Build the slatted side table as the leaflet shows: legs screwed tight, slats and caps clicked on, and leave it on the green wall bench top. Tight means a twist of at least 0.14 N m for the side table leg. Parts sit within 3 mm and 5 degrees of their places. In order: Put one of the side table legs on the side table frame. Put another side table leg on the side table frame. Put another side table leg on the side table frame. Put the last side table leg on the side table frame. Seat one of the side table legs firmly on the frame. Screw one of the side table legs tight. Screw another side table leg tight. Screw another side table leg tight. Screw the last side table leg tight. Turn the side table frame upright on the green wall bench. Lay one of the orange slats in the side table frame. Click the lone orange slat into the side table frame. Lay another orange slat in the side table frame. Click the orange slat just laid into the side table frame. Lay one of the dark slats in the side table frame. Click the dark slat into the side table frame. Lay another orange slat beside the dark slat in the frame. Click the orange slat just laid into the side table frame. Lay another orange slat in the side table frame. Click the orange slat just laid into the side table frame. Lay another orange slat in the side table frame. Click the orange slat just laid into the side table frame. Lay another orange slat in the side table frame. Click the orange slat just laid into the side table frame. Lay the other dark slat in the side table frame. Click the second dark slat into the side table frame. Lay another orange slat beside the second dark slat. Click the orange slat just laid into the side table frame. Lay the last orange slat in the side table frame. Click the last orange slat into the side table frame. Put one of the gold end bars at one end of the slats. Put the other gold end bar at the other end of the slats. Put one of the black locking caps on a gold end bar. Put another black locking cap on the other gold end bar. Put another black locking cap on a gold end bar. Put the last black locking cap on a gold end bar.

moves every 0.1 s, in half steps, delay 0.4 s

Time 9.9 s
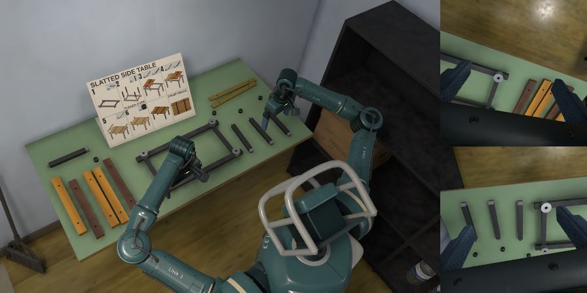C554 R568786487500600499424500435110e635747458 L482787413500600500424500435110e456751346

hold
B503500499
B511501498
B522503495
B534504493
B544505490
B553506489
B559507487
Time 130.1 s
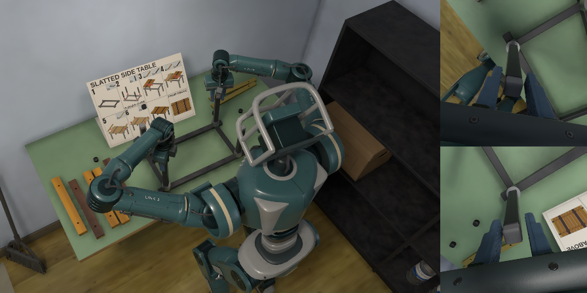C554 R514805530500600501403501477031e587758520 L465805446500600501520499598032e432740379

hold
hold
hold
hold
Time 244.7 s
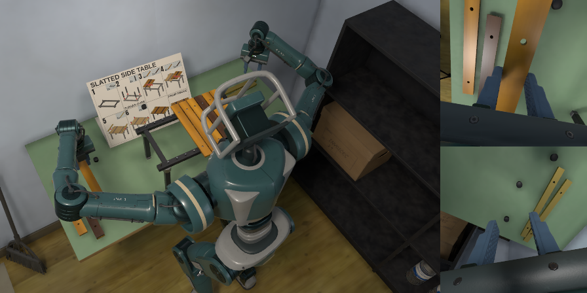C554 R550790555500600500404500527042e610767524 L391814450499600500583500555031e409750378

L606452555
L608456555
L611462558501502499500e531462572
L614470558e538462579
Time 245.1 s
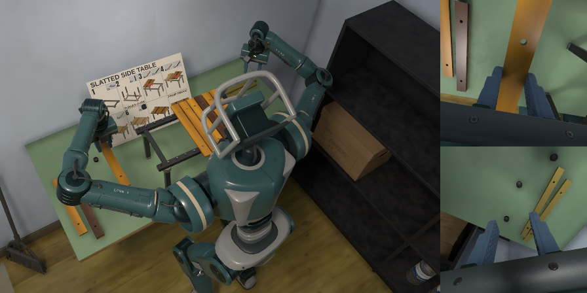C554 R550790555500600500404500527042e610767524 L412800461500600500584500554031e411742386

L616482559500502500500e544470584
L614492560e548480586
L611506558e549490584
L604518554e551496580
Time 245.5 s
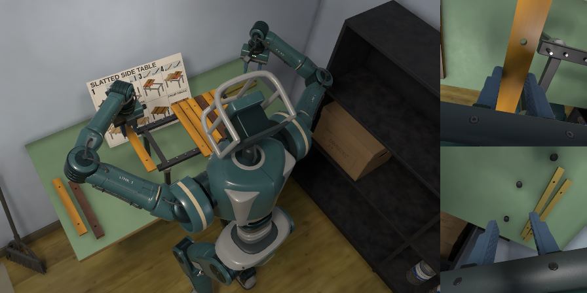C554 R550790555500600500404500527042e610767524 L434790472499600500585500553031e416734400

L586530544e543504567
L561538532e532512550
L533536518e516514529
L516528507e506510514
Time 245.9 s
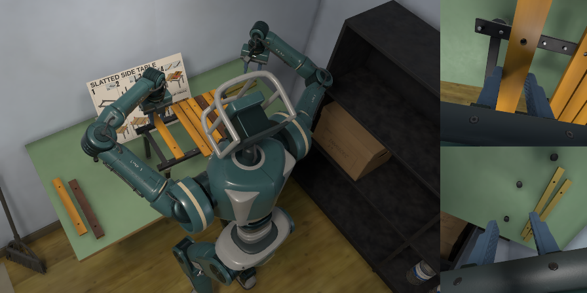C554 R550790555500600500404500527042e610767524 L458788485499600500585501552031e426729418

L504514501e500504503
hold
hold
hold
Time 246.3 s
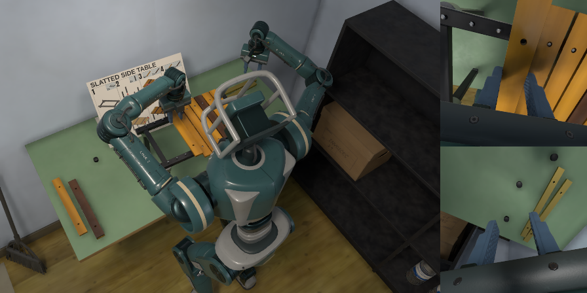C554 R550790555500600500404500527042e610767524 L472795492499600500585501552031e433731429

L500506500499502499500
L500512500499502496500
L499516501
L497512500
L499510499
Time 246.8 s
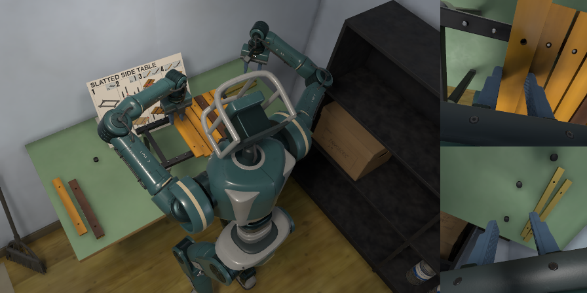C554 R550790555500600500404500527042e610767524 L473797492500600500586500552031e433732430

L501506499
L500504500
hold
L500500500
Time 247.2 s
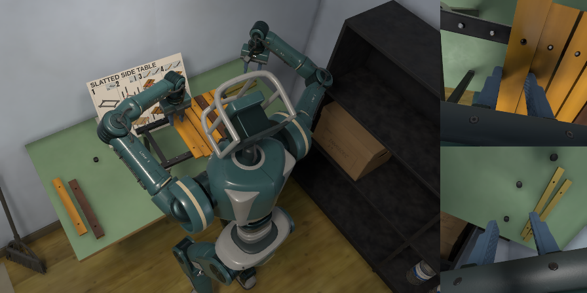C554 R550790555500600500404500527042e610766524 L472800493501600500586499551031e432733430

hold
hold
hold
L500500500500500500511
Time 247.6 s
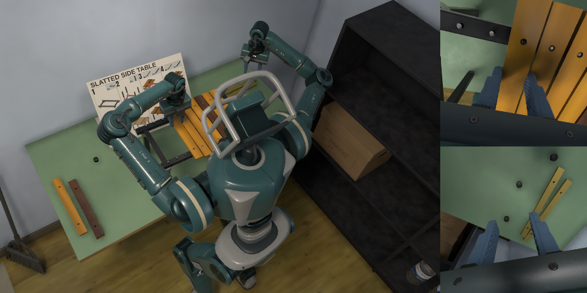C554 R550790555500600500404500527042e610766524 L472801492501600500586499551031e432734430

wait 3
L501494493
L501482482
L501480462
L500490442
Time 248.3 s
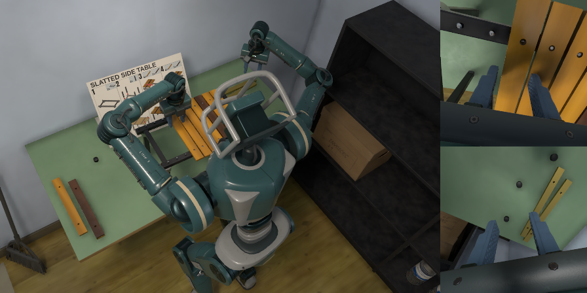C554 R550790555500600500404500527042e610766524 L472801492501600500586499551042e432734430

L502500441
L502508455
L501514476
L501518490
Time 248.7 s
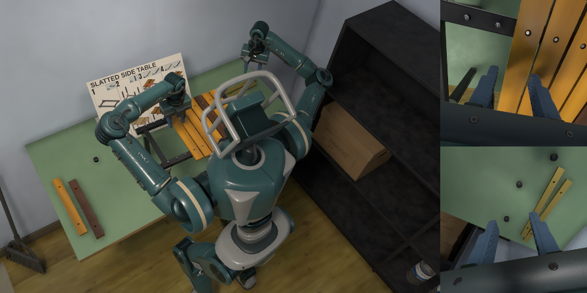C554 R550790555500600500404500527042e610766524 L473798488501600500586499551042e431732427

L500520497
L500520500
L499520499
hold
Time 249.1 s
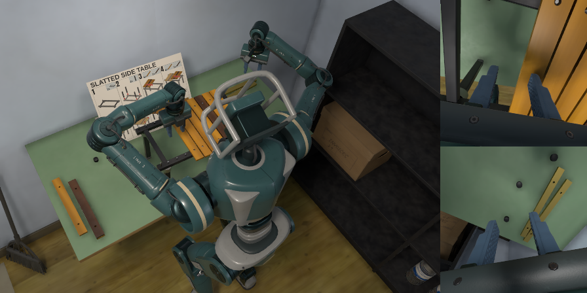C554 R550790555500600500404500527042e610767524 L473799479501600500586499551042e427731421

hold
hold
L500500500
L499482499
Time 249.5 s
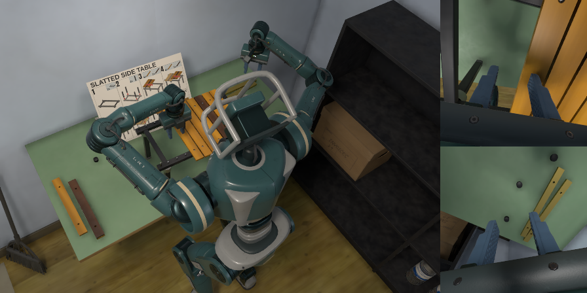C554 R550790555500600500404500527042e610766524 L473801479502600501586498551042e426732421

L489466495497500503500
L473458488
L439464474
L409474462e462500424
L389490451e456510410
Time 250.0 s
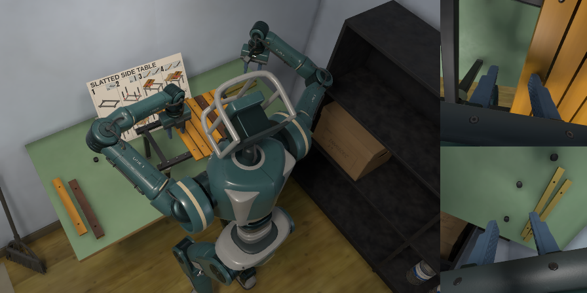C554 R550790556500600500404500527042e610767524 L473800479502600500586499551042e426731421

L383502448500498500500
L383518448
L386526448499498501500
L387536449499498501500
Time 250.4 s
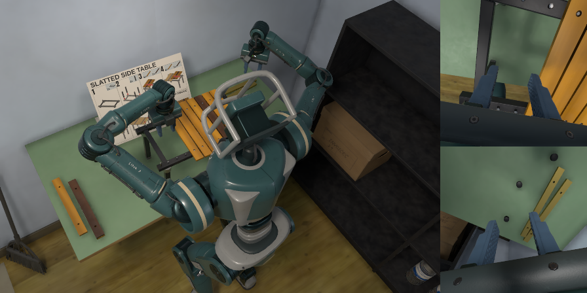C554 R550790555500600500404500527042e610767524 L462793474501600500586499551042e422730411

L387542449e482536427
L392548451501496501500
L392552451
L395558454
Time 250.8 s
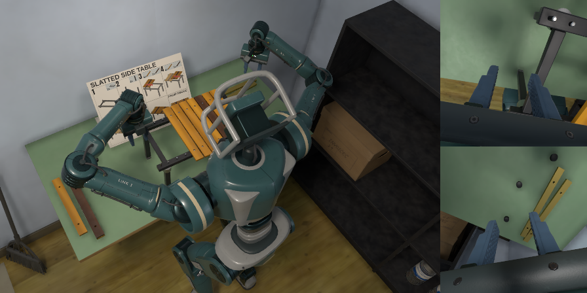C554 R550790555500600500404500527042e610766524 L437796463501600500585499552042e413736392

L397562454499498501500
L399570455
L405574458e498530476
L413580460e498526484
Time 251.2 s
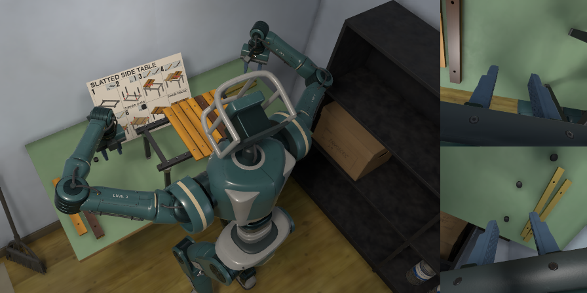C554 R550790555500600500404500527042e610767524 L414805452501600500584499554042e410745377

L423582464e497528494
L440578473e496526504
L463568484501500501500
L482550493
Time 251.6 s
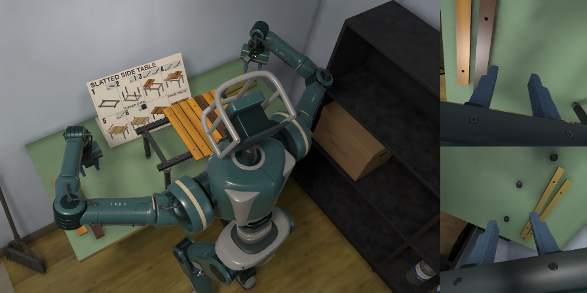C554 R550790555500600500404500527042e610767524 L393819442501600499584500555042e409752371

L493532499
L499514501
hold
L501500501
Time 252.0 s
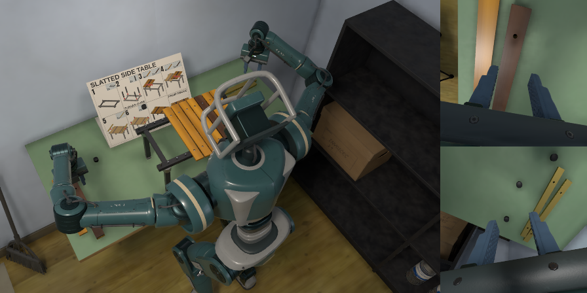C554 R550790555500600500404500527042e610767524 L381836436501600499584500555042e408758371

hold
L500500500
hold
L503510497
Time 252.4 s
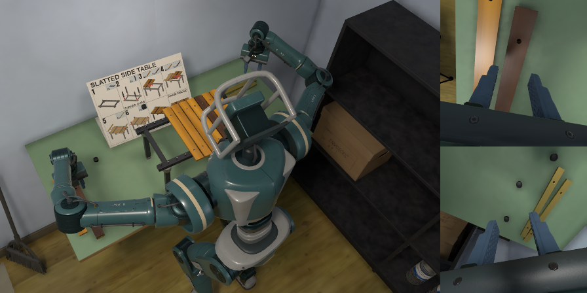C554 R550790555500600500404500527042e610767524 L380840436500600500584500555042e408759372

L506528491
L507544487500498500500
L507548487
L504542493
L501532499
L500520500
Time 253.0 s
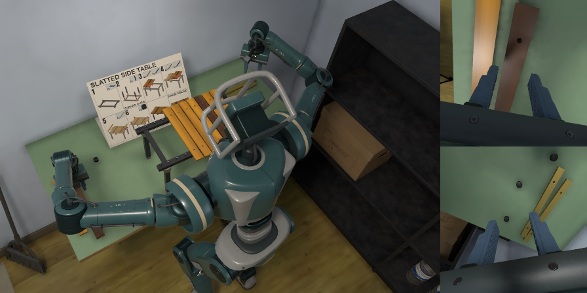C554 R550790555500600500404500527042e610767524 L380844435500600500584500555042e408760372

hold
L500502500
hold
hold
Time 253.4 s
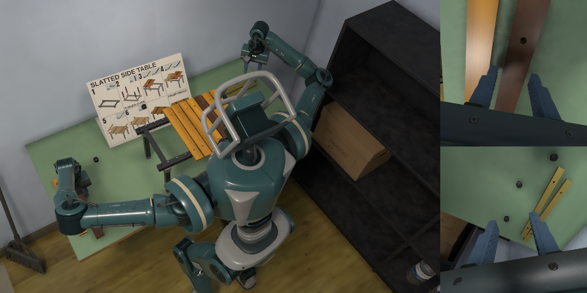C554 R550790555500600500404500527042e610767524 L381852434500600500583500556042e408763372

L500500500500500500460
L500500500500500500460
L500500500500500500460
L500500500500500500467
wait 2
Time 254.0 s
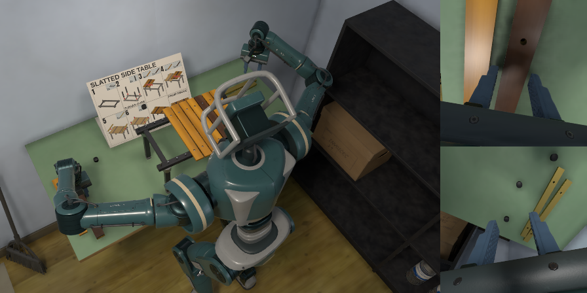C554 R550790555500600500404500527042e610767524 L381852434500600500583500555038e408764372

L501486501
L504462501
L516430510
L536402521e505462483
L556388532e506454491
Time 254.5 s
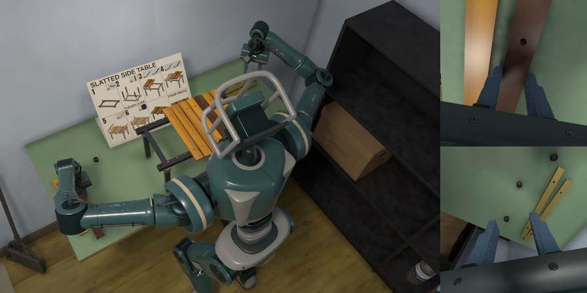C554 R550790555500600500404500527042e610767524 L381852434500600500583500555031e408764372

L567388537499502499500
L574396541
L580400547499502499500
L586404552
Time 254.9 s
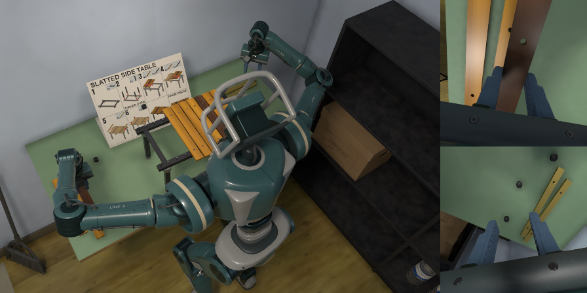C554 R549790555500600500404500527042e610767524 L386836437500600501583500555031e408759369

L590410557500502500500
L594418558e509448559
L597428561499502499500
L600436563
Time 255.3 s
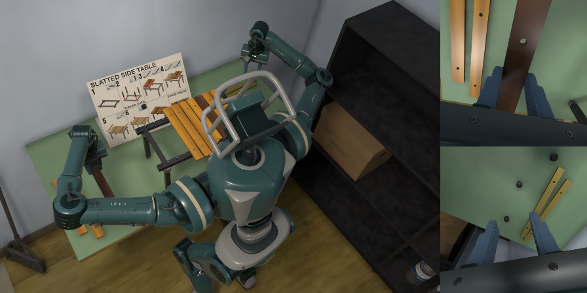C554 R550790555500600500404500527042e610767524 L402814446500600500584500555031e409751371

L604446568500502500500
L610456570
L612470575501502499500e538460596
L612486577501502499500
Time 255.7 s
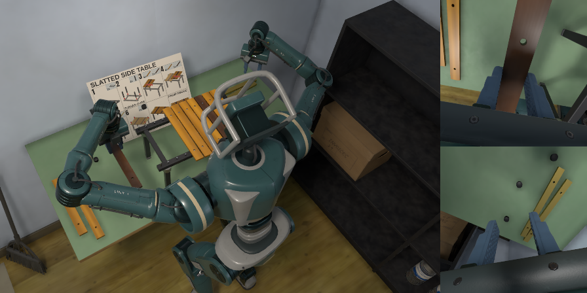C554 R550790555500600500404500527042e610767524 L422798458500600500585500553031e411741383

L607504576
L593520565501502499500
L574532553
L549534536
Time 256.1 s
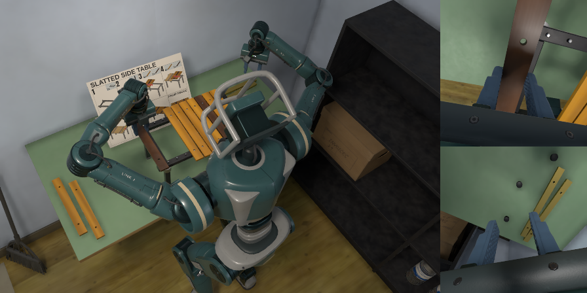C554 R550790555500600500404500527042e610767524 L445789473500600500585500552031e417732401

L524530518
L507518507500500500500
L501508501
hold
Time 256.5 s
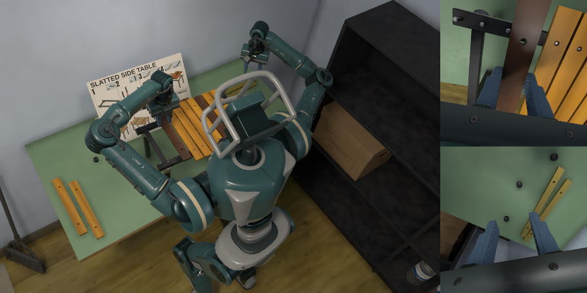C554 R550790555500600500404500527042e610767524 L463794486500600500586500552031e426731420

hold
L499500499
L499504499
L499510499499500499500
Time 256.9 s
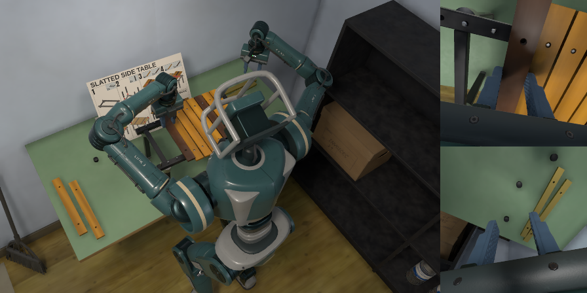C554 R550790555500600500404500527042e610767524 L465797488500600500586500552031e428732424

L499516499
L499514499
L500512500
L500508500501500499500
L500506500
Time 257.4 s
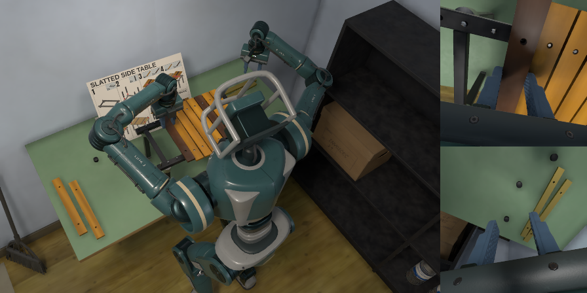C554 R550790555500600500404500527042e610767524 L465798488500600499586500551031e427733424

hold
hold
hold
L500500500500500500511
